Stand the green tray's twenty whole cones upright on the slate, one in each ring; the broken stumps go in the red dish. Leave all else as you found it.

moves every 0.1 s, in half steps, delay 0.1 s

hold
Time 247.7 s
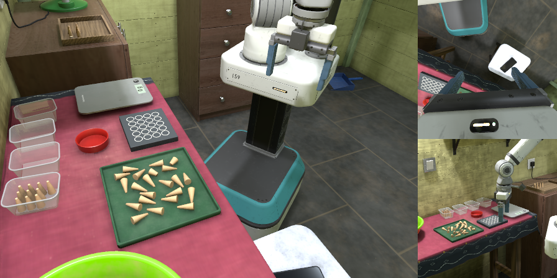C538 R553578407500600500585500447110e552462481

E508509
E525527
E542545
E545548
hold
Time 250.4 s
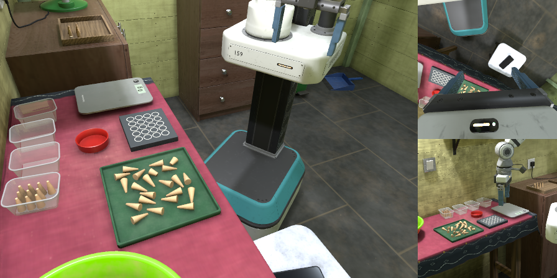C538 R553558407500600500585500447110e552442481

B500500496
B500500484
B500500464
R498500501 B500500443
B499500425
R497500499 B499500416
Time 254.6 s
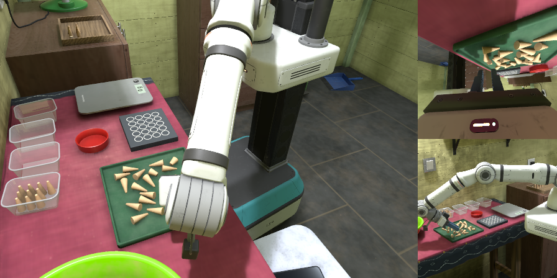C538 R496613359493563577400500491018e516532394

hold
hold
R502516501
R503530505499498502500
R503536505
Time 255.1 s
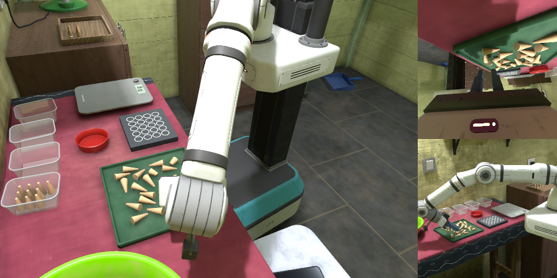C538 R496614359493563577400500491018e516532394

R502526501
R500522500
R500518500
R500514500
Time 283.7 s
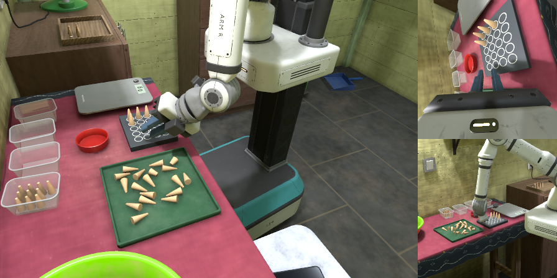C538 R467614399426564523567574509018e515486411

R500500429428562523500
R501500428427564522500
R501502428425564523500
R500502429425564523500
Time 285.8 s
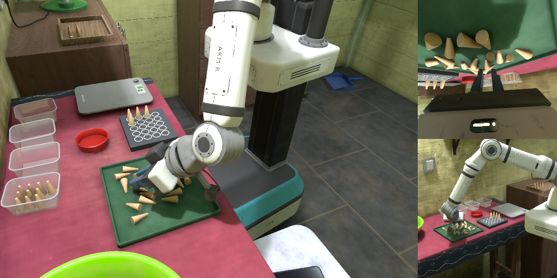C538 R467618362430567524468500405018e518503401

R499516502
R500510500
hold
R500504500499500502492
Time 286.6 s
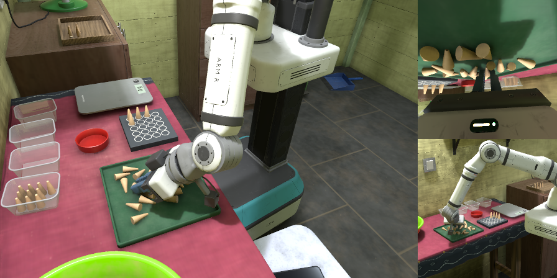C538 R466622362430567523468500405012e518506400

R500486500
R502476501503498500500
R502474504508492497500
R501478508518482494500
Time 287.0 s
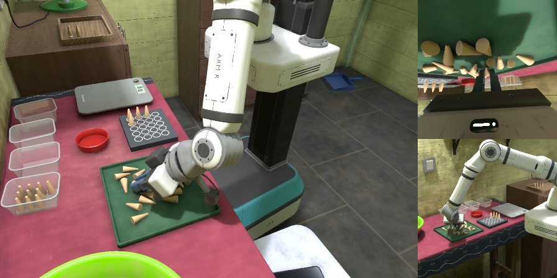C538 R466620362429567523469500405011e518504401

R501478524536464491500
R502476541556448487500
R505478556567438483500
R503482561570438483500
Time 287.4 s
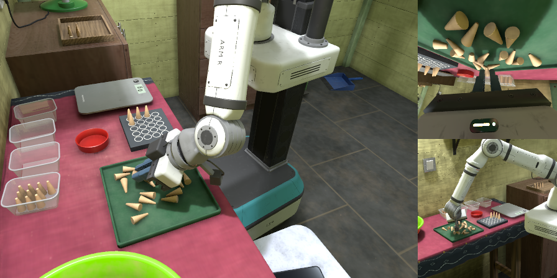C538 R467615367428566523491524403011e518498403

R502488562571440482500
R502490562571440482500
R502494565571440482500
R502494565571440482500
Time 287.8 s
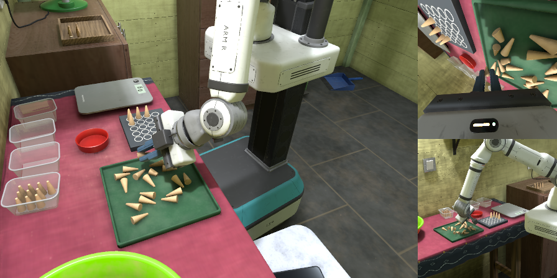C538 R467612379426564523534564431011e519492407

R502496562572442480500
R502498562572444480500
R501500564572444480500
R501500564572444477500
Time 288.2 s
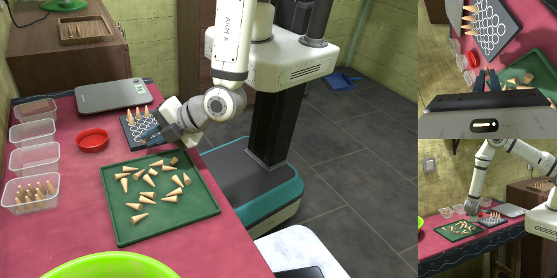C538 R468612392425562523561578488011e518488409

R499500562572444477500
R499502562572444477500
R498506564570446476500
R497506563570448476500
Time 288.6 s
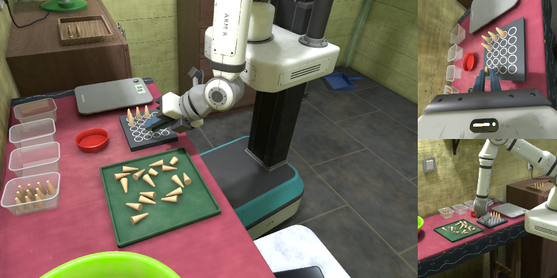C538 R468612404425561524564559550011e517485411

R495510559569448475500
R494512550566450475500
R494512535549462479500
R492510519532476488500
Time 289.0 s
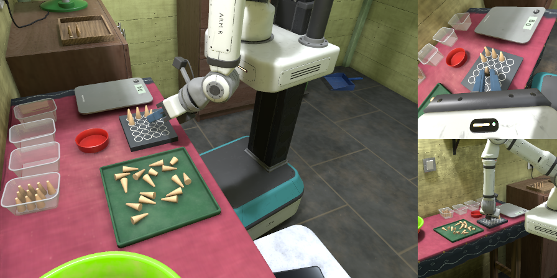C538 R467614416426562527545515588011e513485412

R495506509515488495500
hold
hold
hold
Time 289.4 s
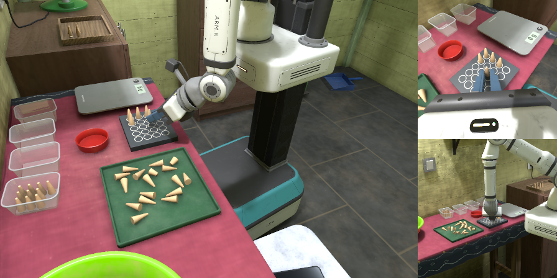C538 R466615419427562527534499594011e511486412

hold
R485506503
R471510509502500501500
R466514513
R470512511
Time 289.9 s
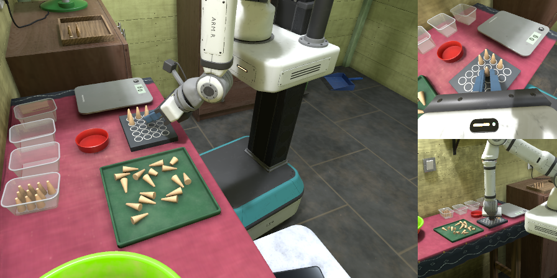C538 R463616419427562528535499594011e509487412

R481510507
R489510504
R496506502
R499502502500500500508
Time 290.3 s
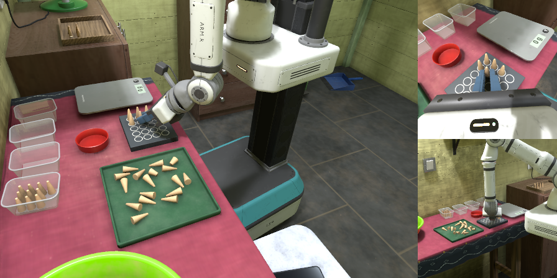C538 R459619421426562528535499594011e504490412

R500500500
hold
hold
R502498501
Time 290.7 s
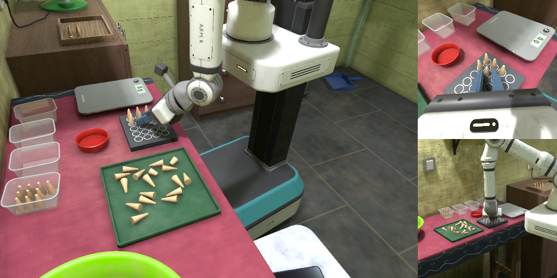C538 R458619421426562528535499594019e504490412

R508490497
R515484495
R516482493497502503500
R513486490492506506500
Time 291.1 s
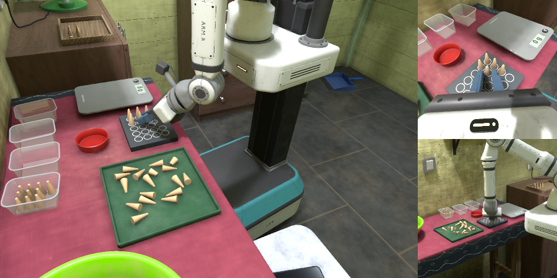C538 R460618420426562528534499594019e506489412

R509486477481516516500
R510484464466528524500
R508486454454540532500
R505488451448546537500
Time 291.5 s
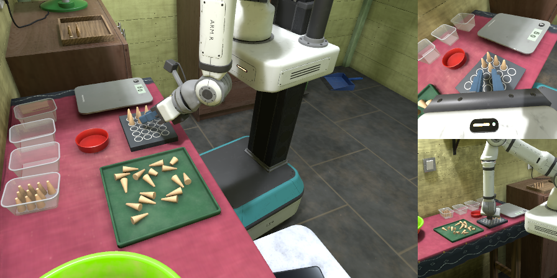C538 R462615416423558528543514589019e510488411

R500492450444550539500
R500494450444552539500
R499494449441552539500
R497494448439552540500
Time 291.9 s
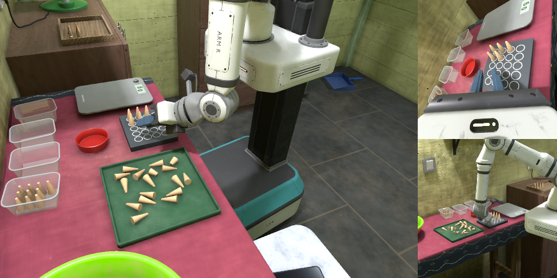C538 R463613406420550534560556557019e515493407

R497496448438554542500
R497498451438556542500
R496500449438558542500
R496498449437558543500
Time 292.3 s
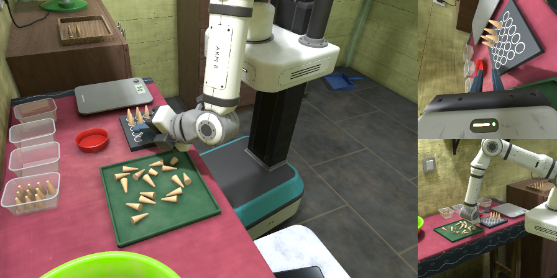C538 R462612396422544545551586504019e515499403

R496498449437560543500
R496500449438562545500
R493500449438564545500
R493504449440564546500
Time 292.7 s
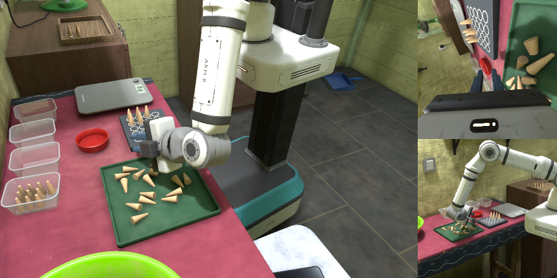C538 R462612386431544557514586450019e514507400

R493504449441566547500
R496504449444570547500
R495506451445574546500
R493508452447576547500
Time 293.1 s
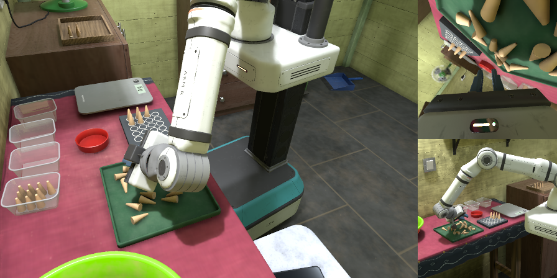C538 R460612375445550567460555427019e510516398

R494514455450578547500
R495516459457576545500
R496516473470560532500
R498512487482540521500
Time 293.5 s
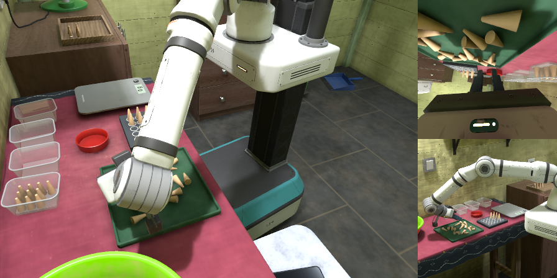C538 R459615366466560572414512450019e504528398

R500506497491520511500
hold
R500500500
hold
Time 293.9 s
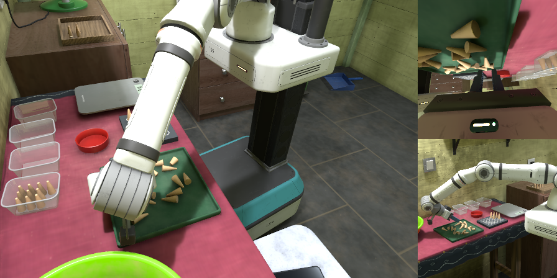C538 R459616365474564573406499467019e502533398

hold
R500508503501498498500
R500518503
R500524503500498500500
R500520500
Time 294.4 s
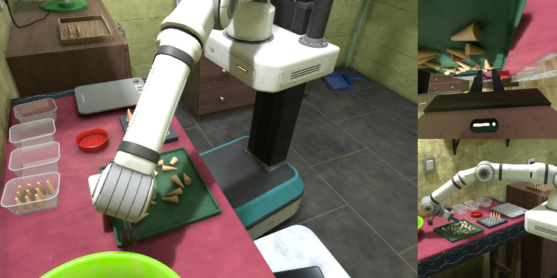C538 R459618365474563573406500466019e501534398

R500514500
R500510500
R500506500
R500504500500500500490
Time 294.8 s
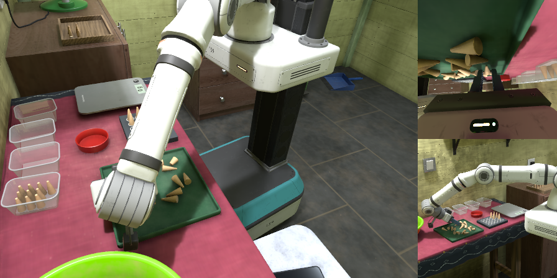C538 R459621365473563573406500466019e502537398

hold
R500500500
hold
R500496500
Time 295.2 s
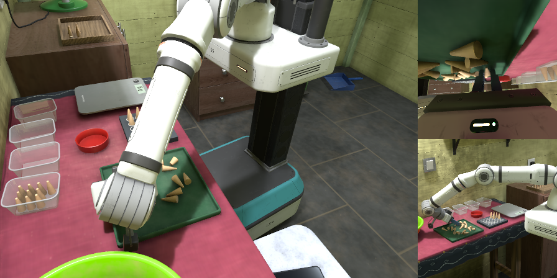C538 R459622365473563573406500466012e502537398

R500486500
R500476500501498498500
R500476503504490493500
R501484508509476487500
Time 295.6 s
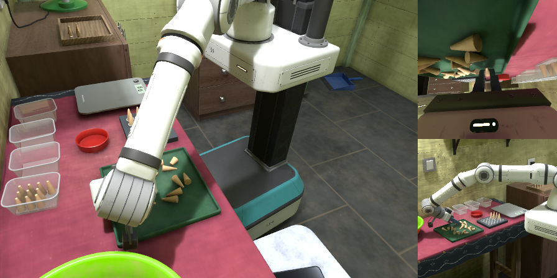C538 R459620365473563573406500465011e502535398

R503486518521454473500
R505486531532434462500
R506488536540424456500
R506490539543424453500
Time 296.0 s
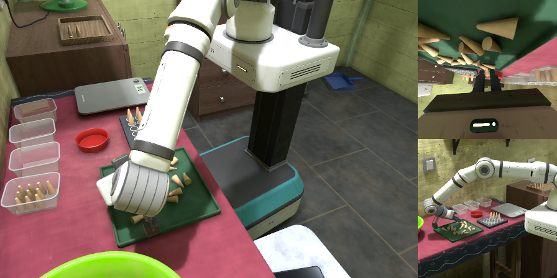C538 R459616369460558571427526437011e506524398

R505492541547428451500
R506492542549430452500
R506494542550430453500
R505494541552432455500
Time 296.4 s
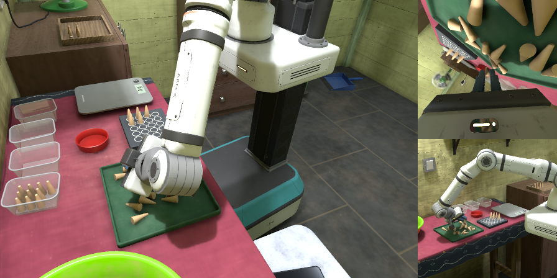C538 R460615376445552565471562427011e509516399

R505496541555436454500
R505496541555436454500
R505496541555438454500
R505496544555440457500
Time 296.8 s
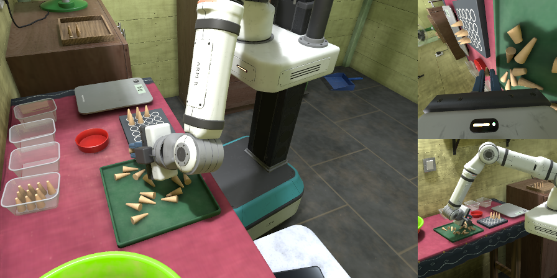C538 R461614384433549555525585454011e513507401

R503498542555440457500
R505500541555442457500
R505498541555442460500
R503500542555444460500
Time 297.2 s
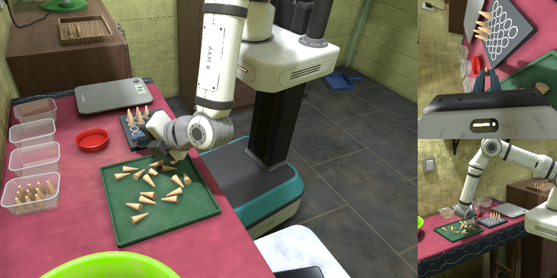C538 R462614393427551544559580505011e514499404

R503500542554444462500
R502500541554444462500
R503502542552444463500
R502502541551446465500
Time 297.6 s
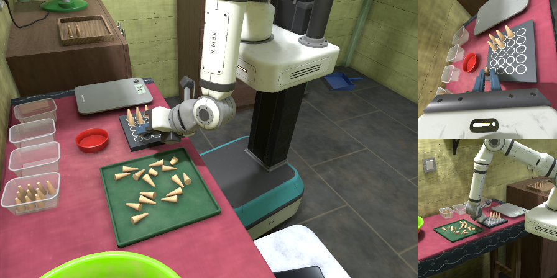C538 R463614401425556535565551556011e514492407

R500504540550448463500
R500504534547450466500
R498506524535460474500
R498506514521474484500
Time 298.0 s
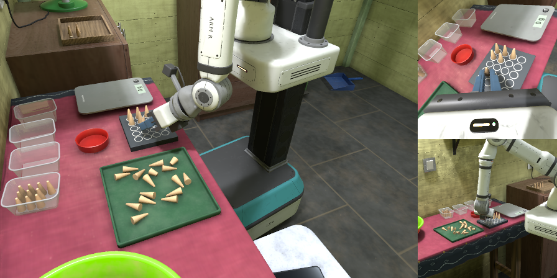C538 R463615409428563528545512589011e511487412

R498504506509488492500
hold
hold
hold
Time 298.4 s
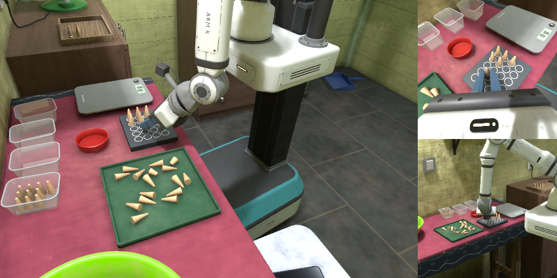C538 R463616411429566526534500594011e510486413

R485502505
R472506511502502501500
R466512513
R470514511
R481512507
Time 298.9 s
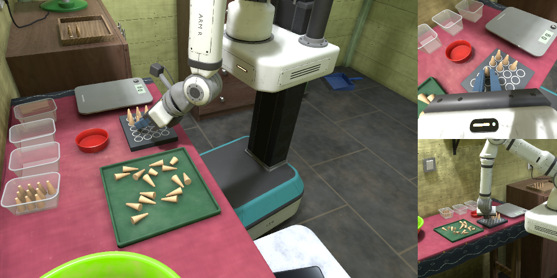C538 R458617412429565527535499594011e506487413

R490508505
R497506500
R499502502501500498507
hold
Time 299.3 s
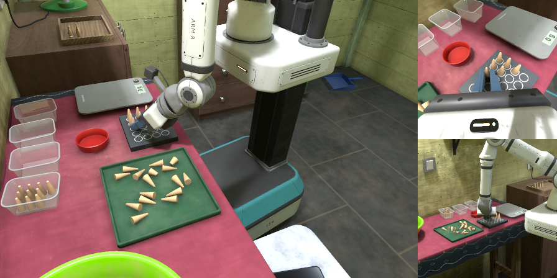C538 R455619413429565527535499594011e503489413

R500500500500500500500
hold
R501498498
R510490498
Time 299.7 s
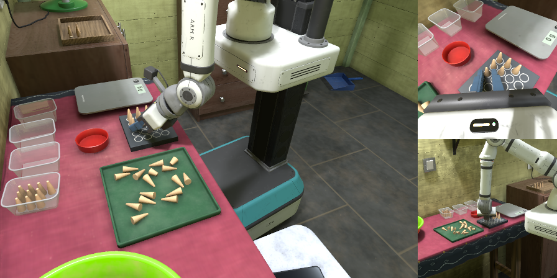C538 R455619413430566527535499594018e503489413

R517484496
R516484493496502502500
R512488489490506505500
R510490479478520513500
